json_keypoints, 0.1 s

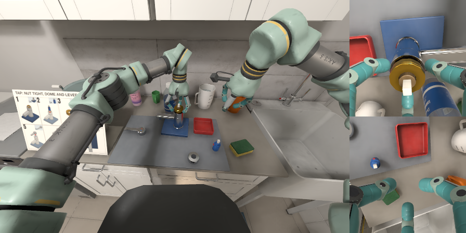R 473 -218 260, 31 0 -95, 70 -68 23, 36, tips 0 -26 147, 22 13 147, -22 13 147. L 582 -30 159, 0 0 -100, -29 96 0, 53, tips 0 34 146, 30 -18 147, -30 -17 146. Base. Head -1 42. Camera 110 -3 530, 74 -1 -68, -2 -100 0
{"right": {"points": [435.2, -218.4, 374.1, 453.1, -199.4, 253.7, 492.1, -237.1, 266.4], "thumb": [0.0, -26.2, 147.0], "index": [22.1, 13.0, 146.8], "middle": [-22.3, 13.0, 146.7]}, "left": {"points": [582.4, -30.2, 279.2, 571.2, 4.8, 159.2, 592.5, -65.2, 159.1], "thumb": [0.0, 34.3, 146.1], "index": [29.9, -17.8, 146.7], "middle": [-29.9, -17.4, 146.4]}, "base": [0.0, 0.0, 0.000], "head": [-0.016, 0.736]}

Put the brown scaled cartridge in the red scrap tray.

{"right": {"points": [435.3, -218.4, 374.1, 453.0, -199.3, 253.6, 492.2, -237.3, 266.4], "thumb": [0.0, -26.3, 147.0], "index": [22.5, 13.2, 146.9], "middle": [-22.2, 12.9, 147.1]}, "left": {"points": [582.2, -30.5, 279.5, 594.1, 3.7, 159.4, 568.9, -65.0, 159.6], "thumb": [0.0, 33.9, 146.1], "index": [30.1, -18.1, 146.7], "middle": [-29.4, -17.2, 146.3]}, "base": [0.0, 0.1, 0.000]}
